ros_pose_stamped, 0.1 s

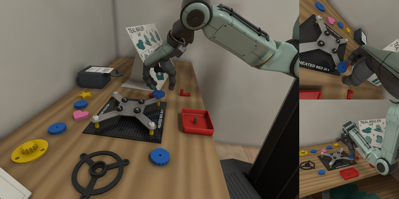R 473 -142 89, -26 -17 -95, 77 -63 -10, 52, tips 19 21 149, 31 91 150, 8 92 150, -13 48 79. Camera 611 375 317, -16 -86 -48, -99 17 2
pose: {position: {x: 0.4727, y: -0.1416, z: 0.0894}, orientation: {x: 0.889, y: 0.430, z: -0.158, w: 0.020}}
gripper: {position: 0.0515}
thumb: {thumb_x: 0.0195, thumb_y: 0.0207, thumb_z: 0.1491}
index: {index_x: 0.0309, index_y: 0.0911, index_z: 0.1502}
middle: {middle_x: 0.0083, middle_y: 0.0916, middle_z: 0.1498}
ring: {ring_x: -0.0133, ring_y: 0.0481, ring_z: 0.0792}

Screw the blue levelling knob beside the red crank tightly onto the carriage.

pose: {position: {x: 0.4677, y: -0.1419, z: 0.0920}, orientation: {x: 0.812, y: 0.545, z: -0.209, w: 0.023}}
gripper: {position: 0.0520}
thumb: {thumb_x: 0.0194, thumb_y: 0.0209, thumb_z: 0.1491}
middle: {middle_x: 0.0084, middle_y: 0.0917, middle_z: 0.1498}
ring: {ring_x: -0.0133, ring_y: 0.0480, ring_z: 0.0796}
